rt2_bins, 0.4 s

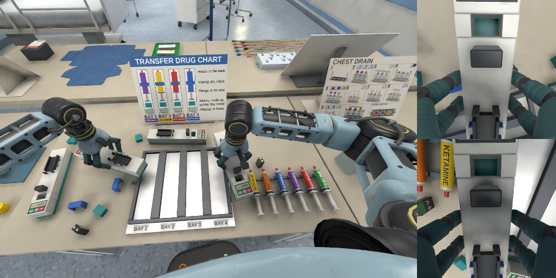R 394 -167 105, 3 -5 -100, -3 100 -5, 50, tips 19 -33 130, 19 33 131, -19 33 131, -19 -33 131. L 512 260 103, 1 -2 -100, 86 -51 2, 50, tips 19 32 130, 19 -33 131, -19 -33 131, -19 32 131. Base. Camera 128 -17 610, 59 -14 -79, -24 -97 0

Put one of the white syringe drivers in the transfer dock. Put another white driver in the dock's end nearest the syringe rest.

0 117 162 113 127 126 99 177 128 128 128 128 128 128 128 128 128 128 128 128 119 117 128 128 128 183 177 128 128 128 128 128 128 128 128 128 128 128 128 128 128 128
